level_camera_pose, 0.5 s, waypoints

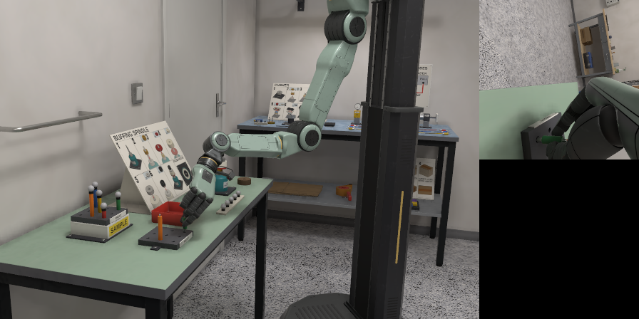R -152 468 1351, -56 82 -13, 24 1 -97, 0, tips 20 42 148, 22 69 150, 8 53 78, -14 51 69. Base. Camera 523, 0 21 98, 100 -2 0
R462617588444582487524501403000t500500500i500500500m500500500r500500500 B500500500

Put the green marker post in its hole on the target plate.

R462619588444582487524501403000t501505499i501495499
